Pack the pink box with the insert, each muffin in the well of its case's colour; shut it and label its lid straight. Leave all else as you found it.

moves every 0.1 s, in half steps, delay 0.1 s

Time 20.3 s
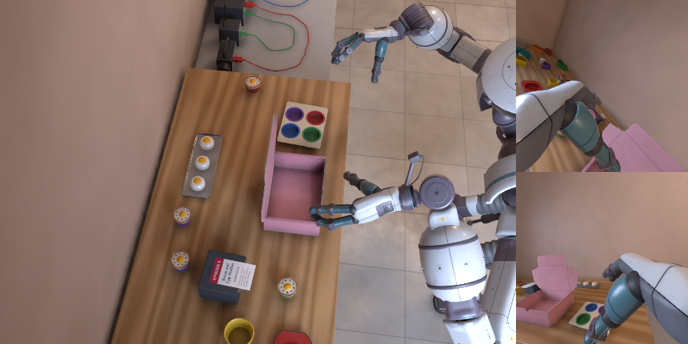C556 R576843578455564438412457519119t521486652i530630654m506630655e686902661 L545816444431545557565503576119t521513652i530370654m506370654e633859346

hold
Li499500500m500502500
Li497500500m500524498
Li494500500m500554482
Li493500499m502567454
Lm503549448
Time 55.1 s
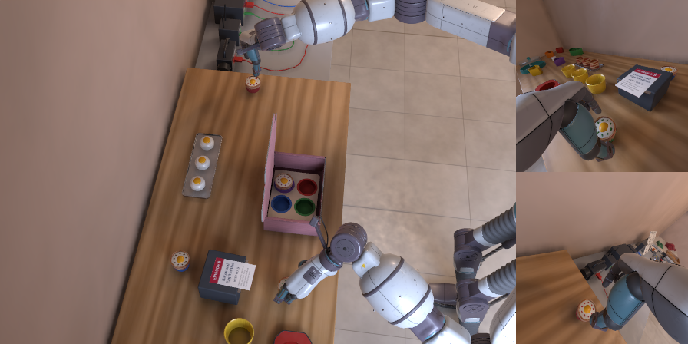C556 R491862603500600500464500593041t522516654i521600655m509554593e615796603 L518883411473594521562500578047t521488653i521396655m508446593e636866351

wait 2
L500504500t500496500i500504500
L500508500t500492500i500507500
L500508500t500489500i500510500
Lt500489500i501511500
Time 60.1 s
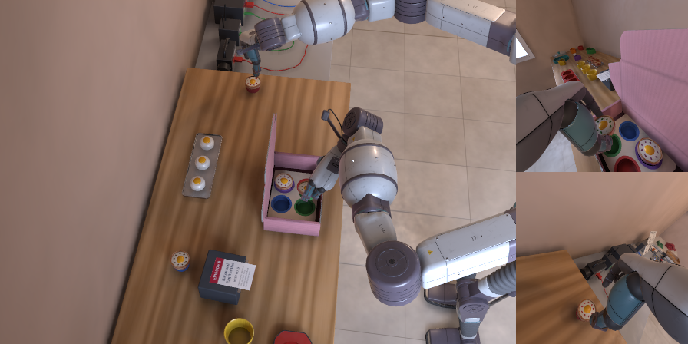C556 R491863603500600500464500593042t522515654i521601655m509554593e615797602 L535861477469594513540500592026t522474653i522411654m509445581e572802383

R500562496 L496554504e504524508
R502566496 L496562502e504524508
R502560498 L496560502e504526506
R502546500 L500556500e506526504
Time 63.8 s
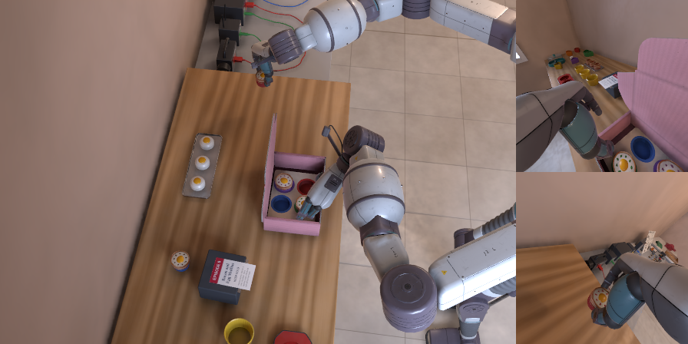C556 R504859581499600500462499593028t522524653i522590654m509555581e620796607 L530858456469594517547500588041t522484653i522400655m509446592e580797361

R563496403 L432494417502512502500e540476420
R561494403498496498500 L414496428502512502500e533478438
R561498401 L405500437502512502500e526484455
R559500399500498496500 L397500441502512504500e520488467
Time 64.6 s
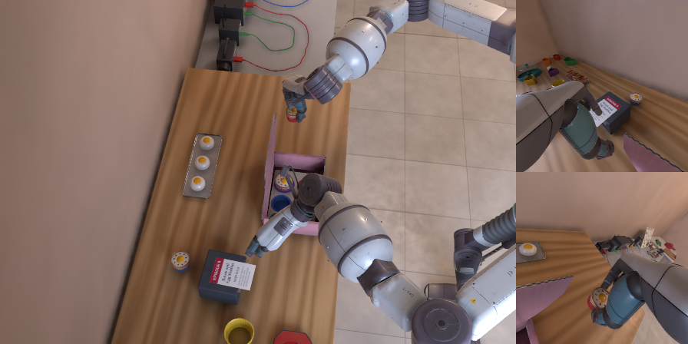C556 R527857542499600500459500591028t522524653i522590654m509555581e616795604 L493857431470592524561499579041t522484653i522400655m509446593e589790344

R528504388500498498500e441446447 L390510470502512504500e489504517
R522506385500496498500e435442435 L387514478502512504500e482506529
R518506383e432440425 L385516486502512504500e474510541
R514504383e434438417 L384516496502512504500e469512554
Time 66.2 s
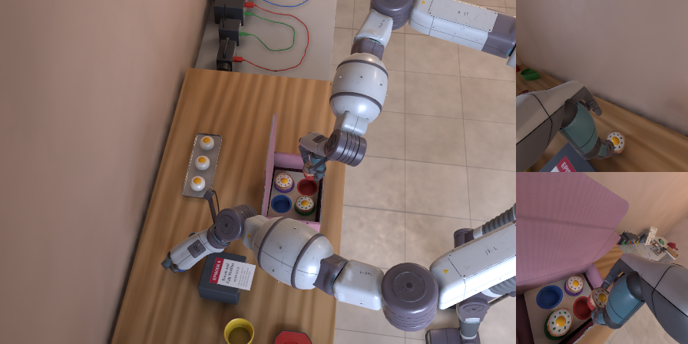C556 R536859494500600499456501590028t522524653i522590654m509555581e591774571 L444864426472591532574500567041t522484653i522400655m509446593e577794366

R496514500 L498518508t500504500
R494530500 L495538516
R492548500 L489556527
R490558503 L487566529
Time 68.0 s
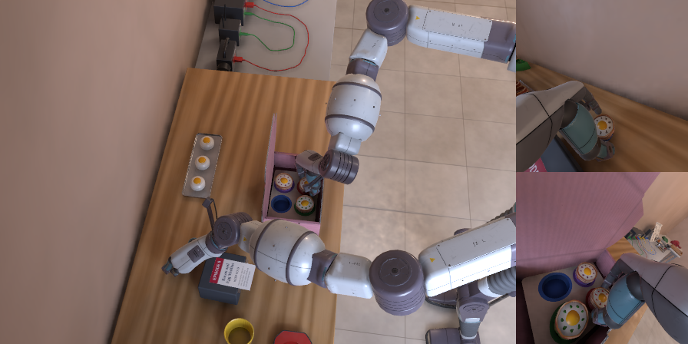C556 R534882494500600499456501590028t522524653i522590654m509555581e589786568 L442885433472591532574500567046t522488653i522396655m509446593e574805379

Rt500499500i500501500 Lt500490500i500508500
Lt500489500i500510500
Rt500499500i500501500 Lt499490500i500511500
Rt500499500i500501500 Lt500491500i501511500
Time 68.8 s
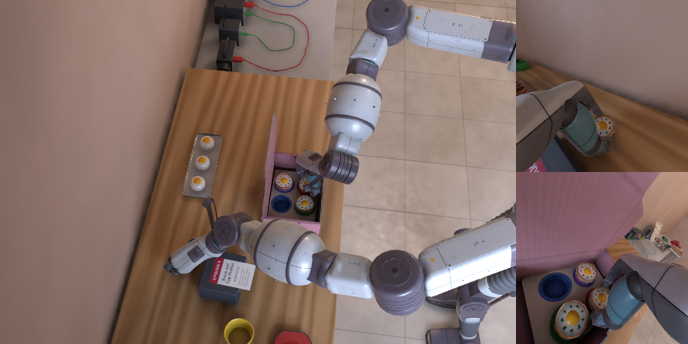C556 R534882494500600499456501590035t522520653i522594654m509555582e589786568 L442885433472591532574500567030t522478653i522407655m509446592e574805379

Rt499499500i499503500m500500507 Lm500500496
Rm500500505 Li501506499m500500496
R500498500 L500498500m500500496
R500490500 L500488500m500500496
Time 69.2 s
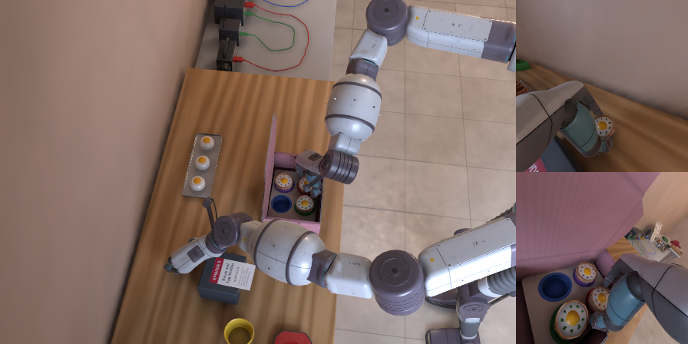C556 R534882494500600499456501590041t521516653i521600654m509554591e589786568 L442885433472591532574500567028t521476653i522409655m509446587e574805379

R500476498 L500470500
R502452498 L500440500
R504430500 L502416500m500499498e499456476
R508410506500498502500 L514406499e502450466
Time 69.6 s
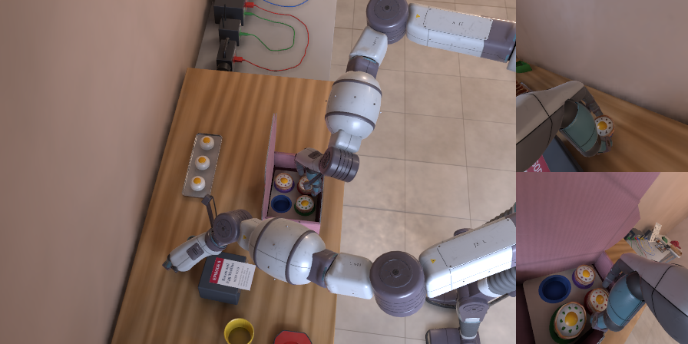C556 R534875494500600499456501590041t521516653i521600654m509554592e590781569 L441877433472591532574500567027t521476653i522410654m509446583e574801376

R513404515498498504500 L530412498e508452454
R514418543491496513500 L560440499e519468435
R514444573485494523500 L586466497500498500500e528480422
R515466601482492531500 L606488498e536490416
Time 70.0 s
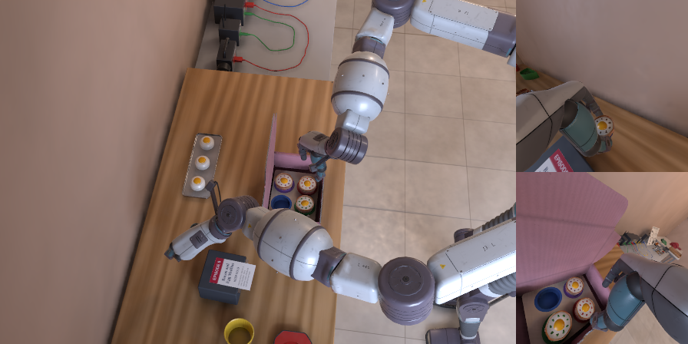C556 R536858499494600496454501589041t521516653i521600654m509554592e597772582 L449862432471591531574500567027t521475653i522410654m509446581e578793363

R516472615478492535500 L614490502500498498500e540492420
R516480621476492537500 L620494498500498498500e540494426
R514480619476492539500 L620496498e542494432
R514482617476490539500 L620496496502498498500t501495500m500499499e541494438
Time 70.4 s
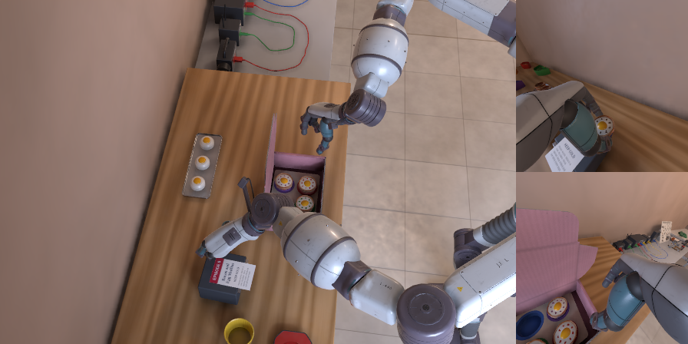C556 R538853518474595482449502586041t521516653i521600654m509554592e614772604 L469860432470590531573501569027t521475653i522410654m509446581e584792352

R514482617476490537500 L618498498e539496444
R514486615476490535500 L616500500500498496500e535498450
R512486608478492535500 L612498506500498498500e530500460
R508490582483494527500 L599498519500498498500e521500477
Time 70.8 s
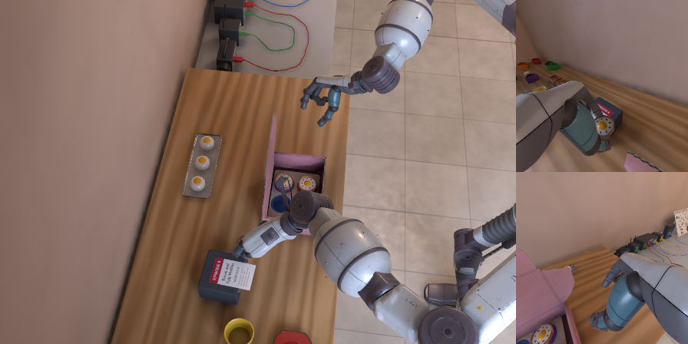C556 R539848543452579463442502581041t521516653i521600654m509554592e654778630 L495859432470590530571500570026t522474653i522410654m509445580e594792338

R505494554489496519500 L586502532500498498500t501495499i500505500e506504494
R499496524 L567502551e489508517
L554510565500498496500e472514536
L535504588500498498500e457514560
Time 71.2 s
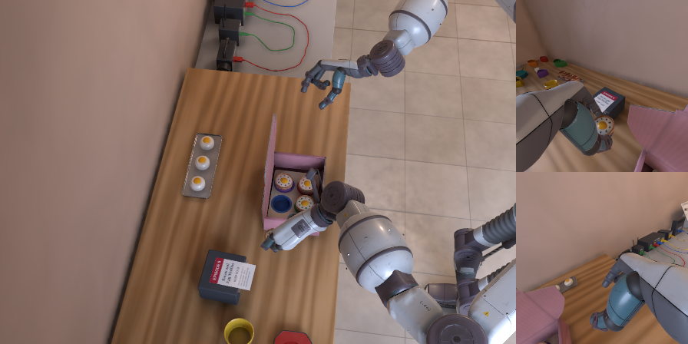C556 R541847553444571457439501580041t521516653i521600654m509554592e664779634 L512859439469590530570500571026t522474653i522410655m509445580e593793339

L523508603e446516579
L516506615500498500500e443518595
R500502502 L510506618e443518603
L508504616500498500500e449518605
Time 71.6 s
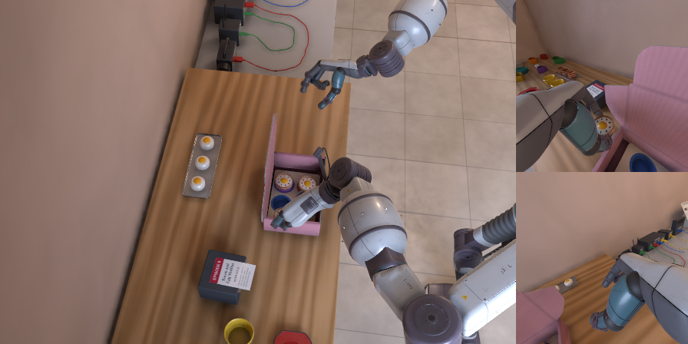C556 R540847553444571457440501580041t521516653i521600654m509554592e664779634 L516860459469590530569500572026t522474653i522410655m509445580e582796357

L507506604t501494499i501507499e457518598
L506504578500498500500e470512576
L505502550
L501502522
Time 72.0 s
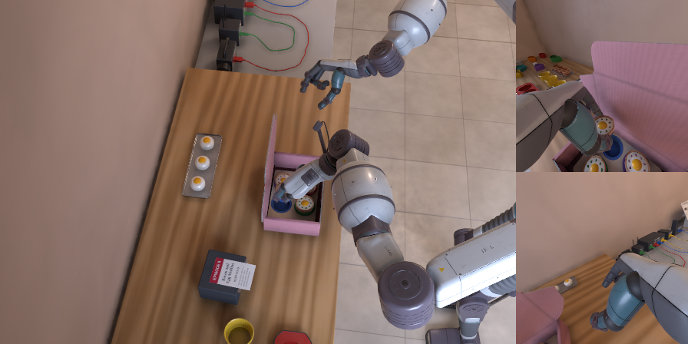C556 R540847553444571457440501580041t521516653i521600654m509554592e664779634 L517861477469591529568500573025t522473653i522411655m509445580e576799370

hold
hold
L502500500
hold
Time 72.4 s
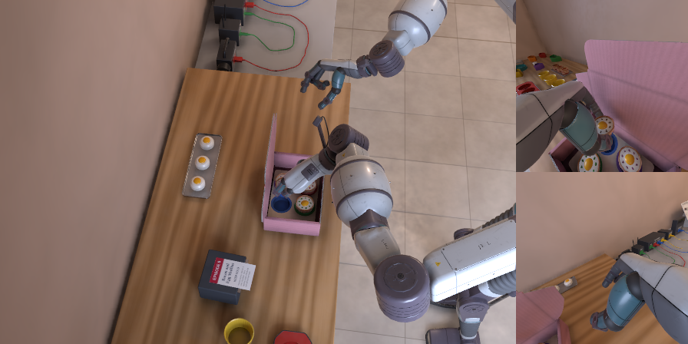C556 R540847553444571457440500580041t521516653i521600654m509554592e664779634 L518861480469591529568500573025t522473653i522411655m509445580e575799373

hold
L498510500
L496522500
L492542500
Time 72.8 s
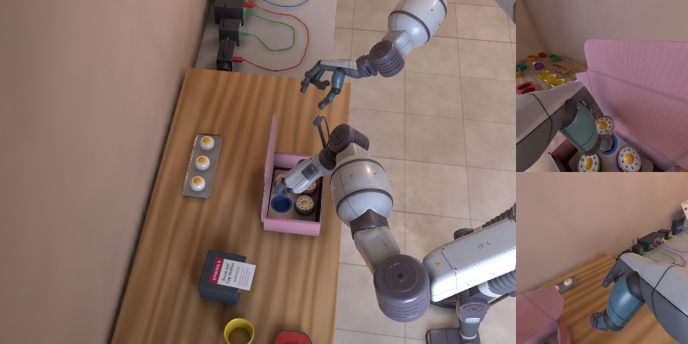C556 R540847553444571457440501580041t521516653i521600654m509554592e664779634 L518862480469590529568500573025t522473653i522411655m509445580e575800373

L490552503e503522510
L492560502e503524510
L496558502e503524510
L500558500e504528508
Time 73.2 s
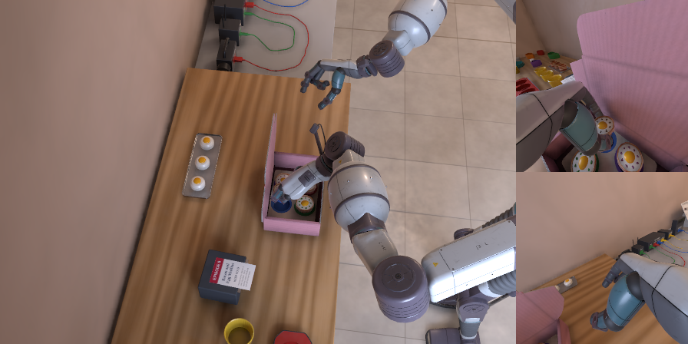C556 R540847553444571457440500580041t521516653i521600654m509554592e664779634 L516873480469591529568500573025t522473653i522411655m509445580e576806375

L500548500e504524506
L500536498
L500528498
L500514500
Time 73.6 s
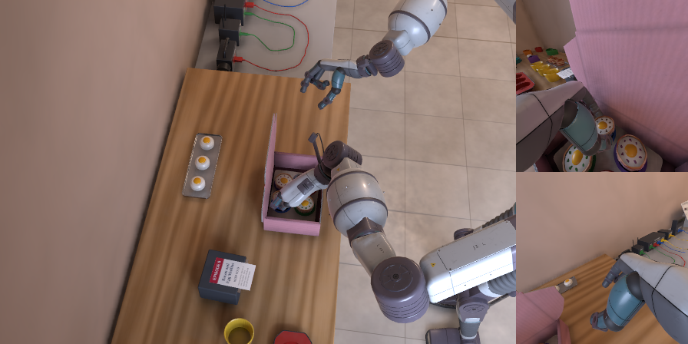C556 R540847553444571457440501580041t521516653i521600654m509554592e664779634 L516882480469591529568500573025t522473653i522411655m509445580e576810376

L500508500
L502504500
hold
hold
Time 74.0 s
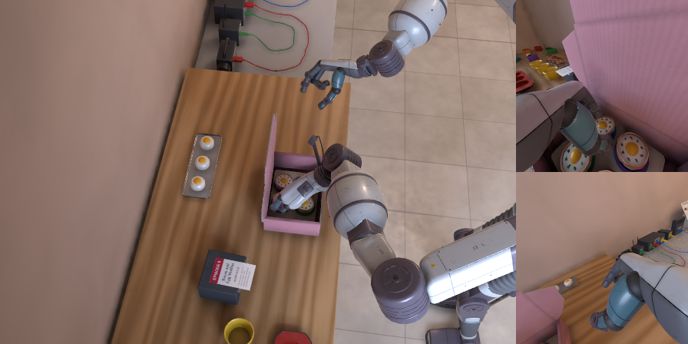C556 R540847553444571457440500580041t521516653i521600654m509554592e664779634 L516883480469590529568500573024t523473653i522411655m509445580e577810376

hold
R491494480498500502500t500504500i500496500 Lt499498500i500503500
R486490465498502504500t500507500i500493500 Lt499500500i500500501
R488492469t500510500i501490500 Lt500501500i500499500
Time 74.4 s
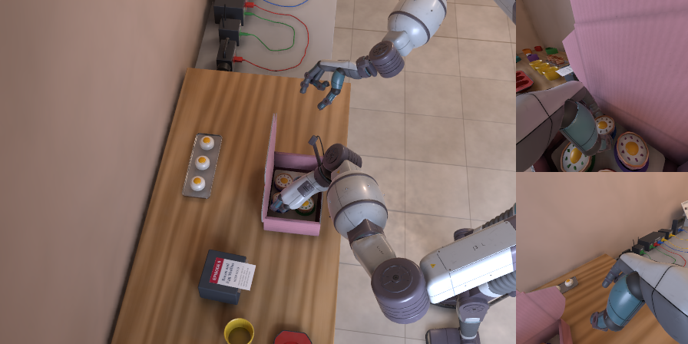C556 R539846549443570457440500580036t521519653i521597654m509554592e661780633 L516884481469590529568500573025t523473653i522411655m509445580e577810376

Rt500511500i501489500
Rt500501500i500498500 Lt500501500i500499499
Rt501504499i501495499m500500498 Lt500501500
Rt500499500i500499500m500500501 Lt500505500i499495500m500500501
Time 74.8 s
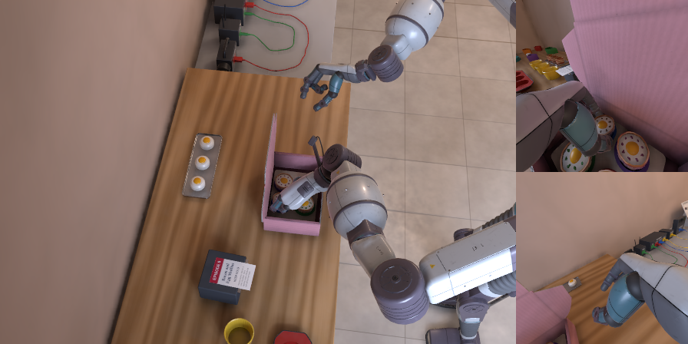C556 R538845548443570457440500580025t521526653i522589654m509554592e659780632 L516884480469591529568500573028t523475653i522409655m509445580e577810376

Rt500503500i500497500 Lt499509500i499490500m500501506
R498500498t500502501 Lt499509500m500500507
Rt500501500i500499500 Lt499505500i500495500m500500508
Rt501505499i501495499m500500498 L500490500t500502500m500500507
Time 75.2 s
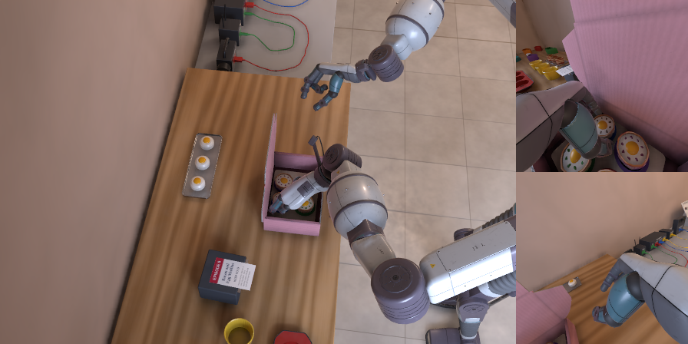C556 R538845548443570457440500580021t521529653i522587654m509554593e659780632 L516884480469591529568500573041t522484653i521400655m509445587e577810376

R498498494t500502500i500499500m500501500 L500476500
R486490461498502504500t500503500i500498500m500500499 L502452500e494474494
R472482427496504508500t500506499i500495499m500500497 L504438500m500500501e494466492
R474482427t500499500i500502500m500500501 L500446498m500500501e494470494
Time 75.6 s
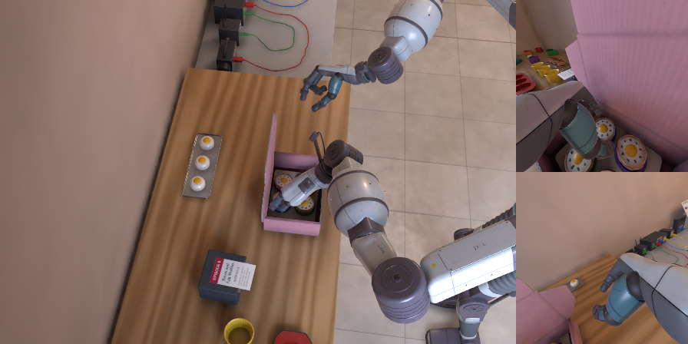C556 R536844543441568457441500581018t522531653i523584654m509554592e657780631 L516877481469590529568500573041t522484653i521400655m509445592e576808375

R482488455498502504500i500502501 L500466496
R493496478498502502500 L502480498
R495494484 L504476502
R495492482498500502500 L504476502
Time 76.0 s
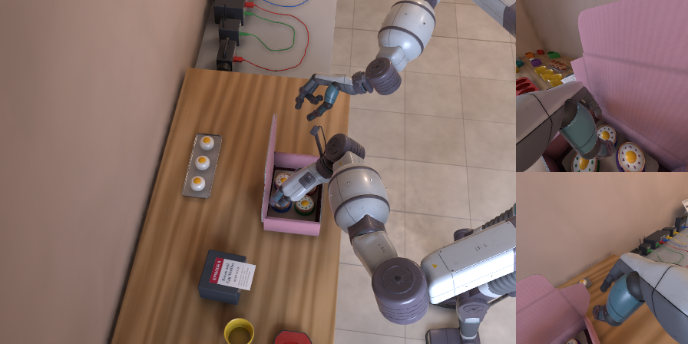C556 R533841534438566457442500582019t522531653i523586655m509554593e646781626 L517870480469590529568500573041t522484653i521400655m509445593e575804374

R493496474498500502500e471480485 L502480500
R492496470496500502500e457440476 L500480498
R491494478498502502500e450404473 L500480498
R493494488e456410470 L502480496
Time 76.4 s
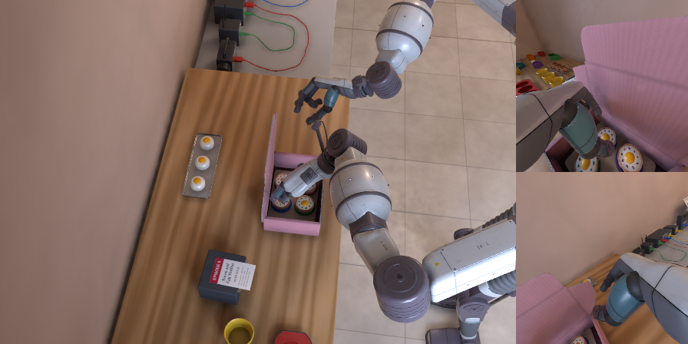C556 R531840529437564456442500582019t522530653i523586655m509554593e638771622 L517866480469591529568500573041t522484653i521400655m509445593e575802373

R496494492500502500500e467430474 L502478498500502500500
R498496492e475450477 L502478500
Re483470485
R500500500 L502498500
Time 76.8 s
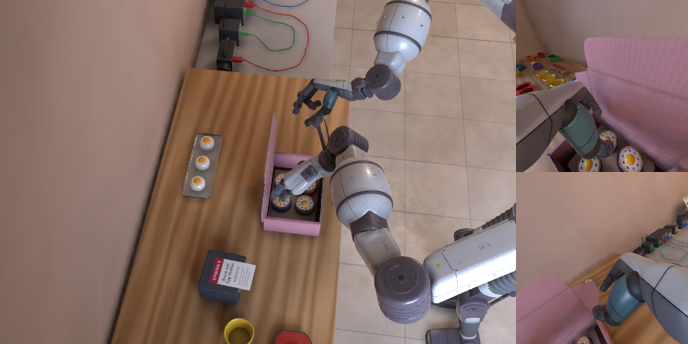C556 R531839528436563456443500582019t522530653i523586655m509554593e634762619 L517862480469590529569500572041t522484653i521400655m509445593e575800372

hold
hold
hold
hold
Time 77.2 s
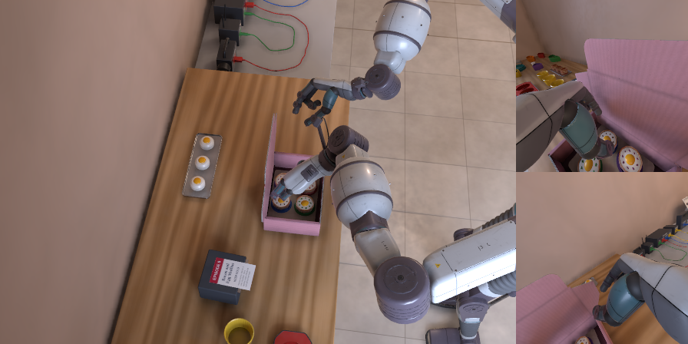C556 R531839528437564456443500582019t522530653i523586655m509554593e633760618 L517862480469591529569500572041t522484653i521400655m509445593e575800372

hold
L500502500
hold
hold
R500500500500500502500
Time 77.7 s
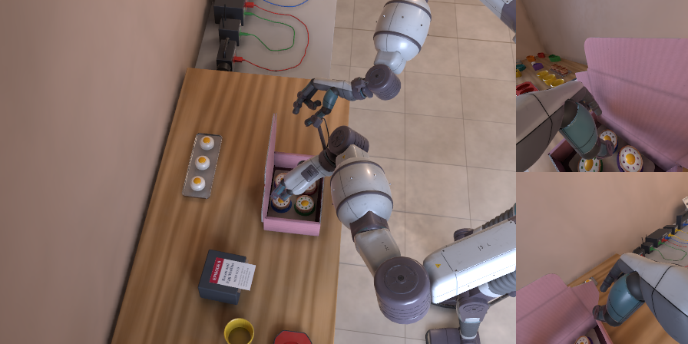C556 R531840528437564456443500582019t522530653i523586655m509554593e633760618 L518862479469591529569500572041t522484653i521400655m509445593e575800372

hold
hold
hold
R500502498498502498500
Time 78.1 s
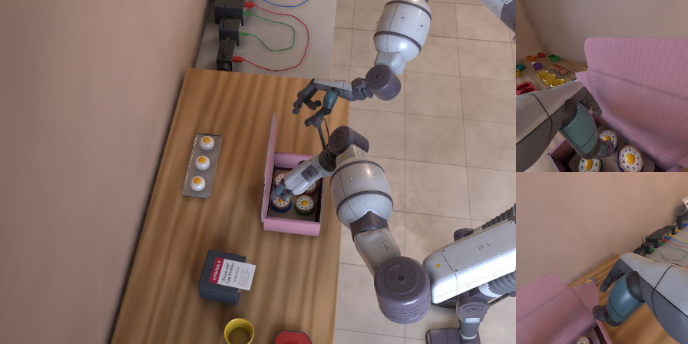C556 R531840528436563456443500582019t522530653i523586655m509554593e633761618 L518862480469591529569500572041t522484653i521400655m509445593e575800372

R502506494492502496500
R503512490486502495500
R505516488482504493500
R507518486477504489500
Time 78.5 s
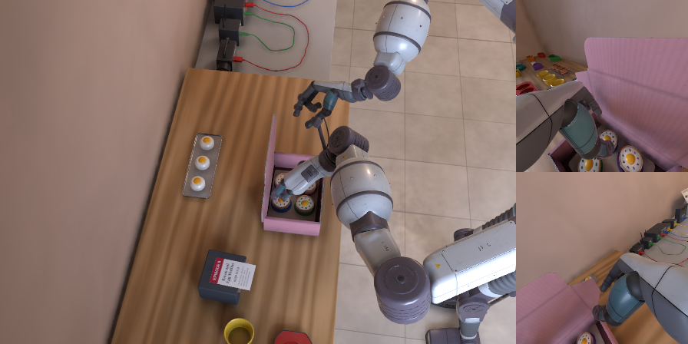C556 R531841526437562453444506583019t522530653i523586655m509554593e633762618 L518862479469591529569500572041t522484653i521400655m509445593e575800372

R511522481471506487500e511526509
R511522477465508486500e513534511
R513524475459510484500e513536511
R515524473455510482500e515536511
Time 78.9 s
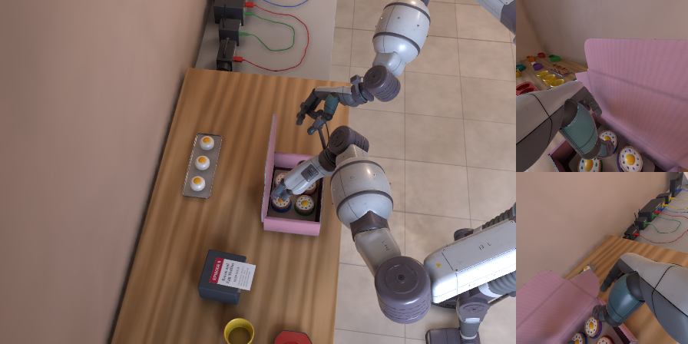C556 R534846521440555442451533581019t522530653i523586655m509554593e635768620 L518862479469591529569500572041t522484653i521400655m509445593e575800372

R515520471451512481500e519538513
R514516469447514479500e521538513
R516518469443518477500e521544513
R516512469439520475500e525544515
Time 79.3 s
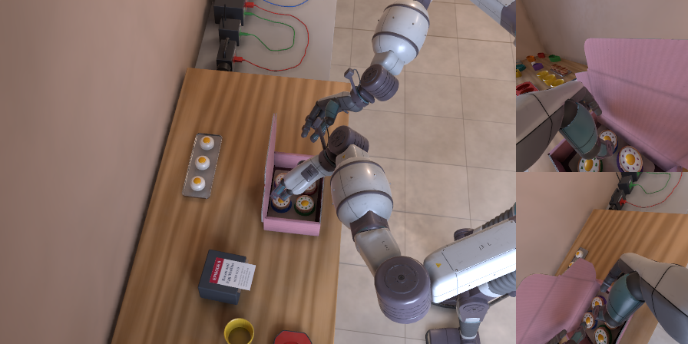C556 R537849514441540430466566567019t522530653i523586655m509554593e638776622 L518862479469591529569500572041t522484653i521400655m509445593e575800372

R515502473437522473500e531544516
R513496477433524474500e535542516
R511492479430526472500e537544516
R507484486426528472500e539544516
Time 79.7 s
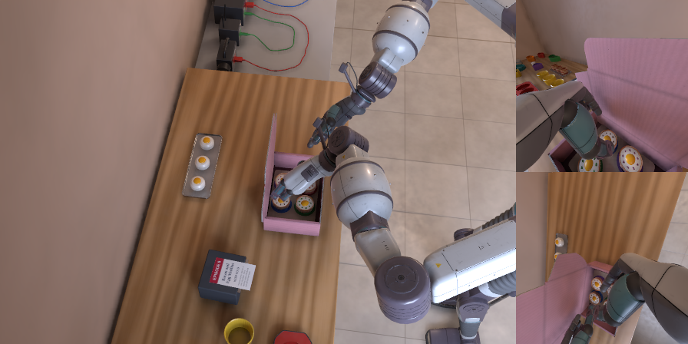C556 R539849509436522427487591539019t522530653i523586655m509554593e642783625 L518862479469591529569500572041t522484653i521400655m509445593e575800372

R504476492424530472500e543542516
R500472502424532470500e545540516
R495464512422532470500e549536515
R491462522422534470500e549534515
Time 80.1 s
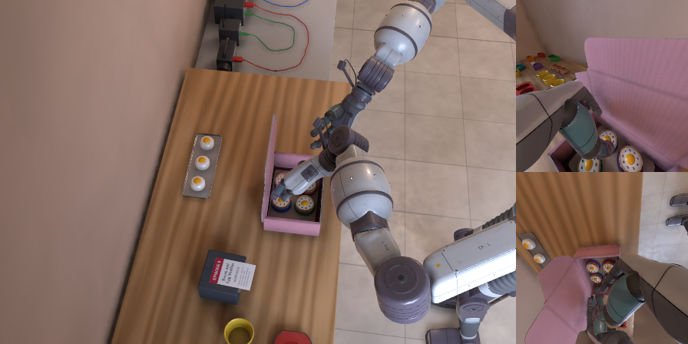C556 R539842509421499439513597481019t522530653i523586655m509554593e653793628 L517862479469590529569500572041t522484653i521400655m509445593e575800372

R488458533422534470500e551530513
R484452543422534472500e553526513
R483450553421536474500e553522513
R483456561423536474500e553520513
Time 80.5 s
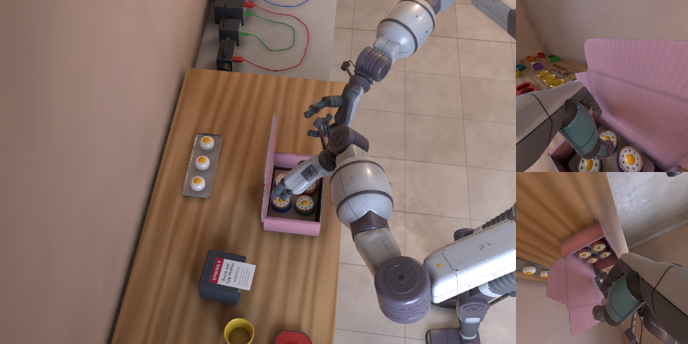C556 R535832518407490464520569430019t522530653i523586655m509554593e663799631 L518862480469591529569500572041t522484653i521400655m509445593e575800372

R482454571425534476500e553518511
R478450581425534478500e551510509
R481458587427534480500e549510509
R483458591429534484500e546508508
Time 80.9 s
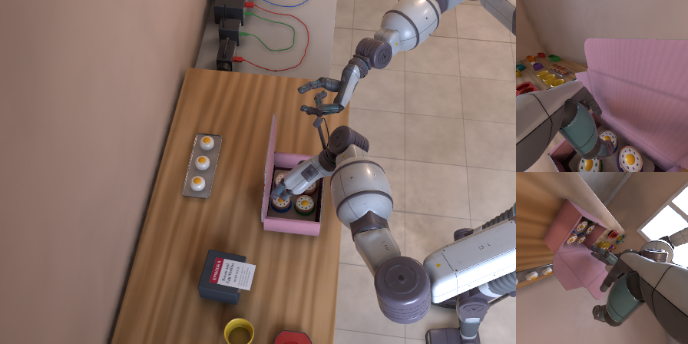C556 R531824535401496491508523403019t522530653i523586655m509554593e672801633 L518863479469591529569500572041t522484653i521400655m509445593e575800372

R485456595431534486500e548504507
R487462601433534487500
R491468597439530489500
R493470598442528493500e538498506
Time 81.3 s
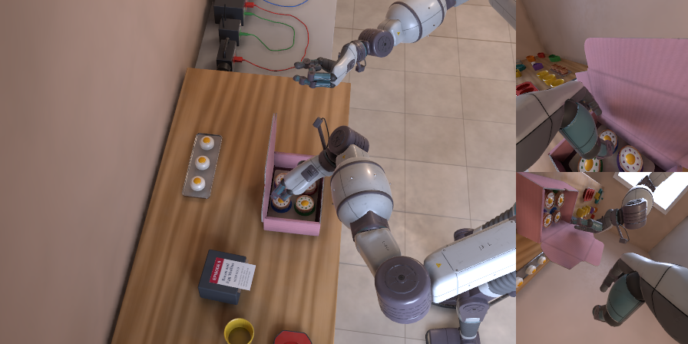C556 R528816555401507512487477404019t522530653i523586655m509554593e681801635 L518862479469591529569500572041t522484653i521400655m509445593e575800372

R495472594446528495500e534500504
R499478590450526495500e532498504
R500478584456524496500e528492505
R502482578460522498500e524492503
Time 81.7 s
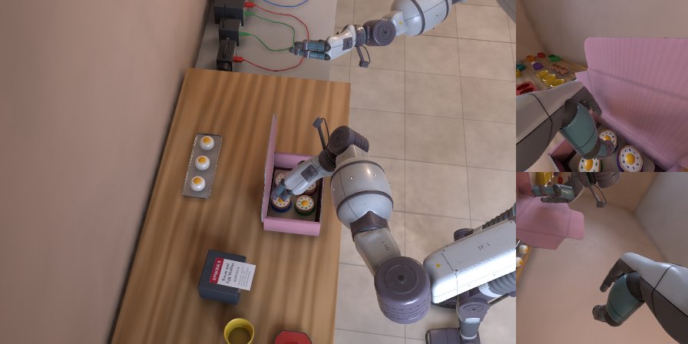C556 R528812572404517523471449419019t522530653i523586655m509554593e687800636 L518862480469591529569500572041t522484653i521400655m509445593e575800372

R504484570464520500500e520492503
R503486562468518500500e518494503
R503490556472516501500
R503488548478514501500
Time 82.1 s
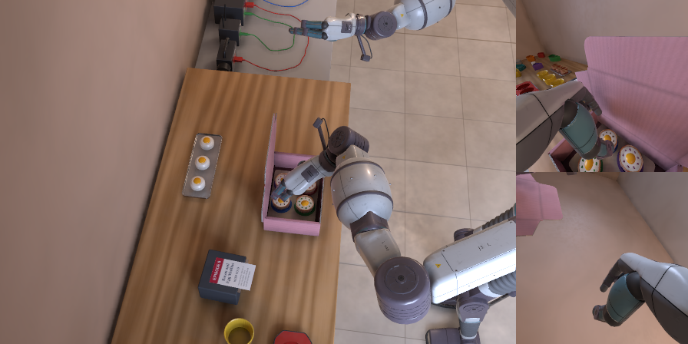C556 R528809587408526530461430440019t522530653i523586655m509554593e692798637 L518862480469591529569500572041t522484653i521400655m509445593e575800372

R504492538482512501500
R503496526488508501500
R503498516492506500500
R500498508496504500500
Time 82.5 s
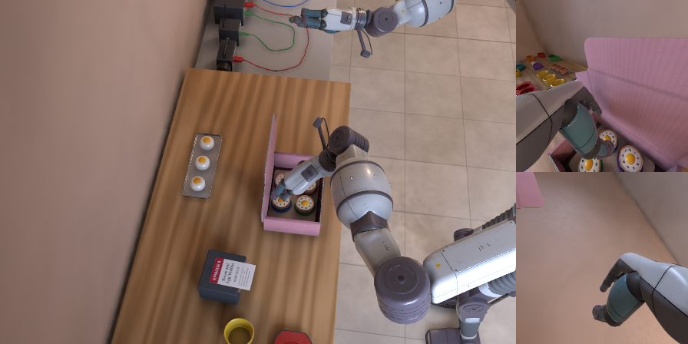C556 R529808594410529533458424450019t522530653i523586655m509554593e693797637 L518862479469591529569500572041t522484653i521400655m509445593e575800372

hold
R500500500
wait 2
R499506478488500501500 L499480486502504500500t500497500i500503500e507482480
R496512454474500501500 L498456470502508500500t499493500i500507500e514468455
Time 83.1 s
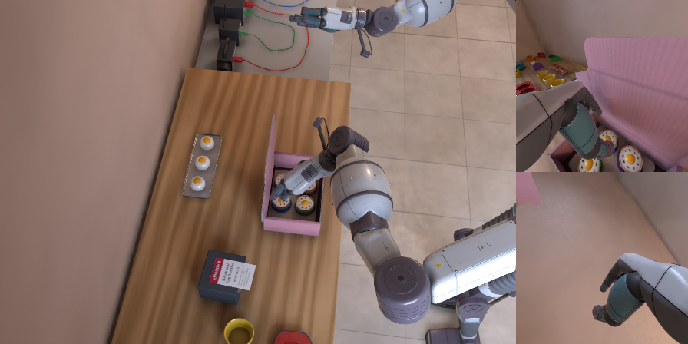C556 R529808594410529534457424451019t522530653i523586655m509554593e693797637 L518862479469591529569500572041t522484653i521400655m509445593e575800372

R492520420458502502500 L495426450504516502500t500490500i501509500e524452425
R491528400446504501500 L497412436506520502500t500489500i501511500e535450408
R490532384438504501500 L494398430506522502500t501500500i500502500e545444398
R490528386438504501500 L494392430506524502500t500497499i500505499m500500498e551442399
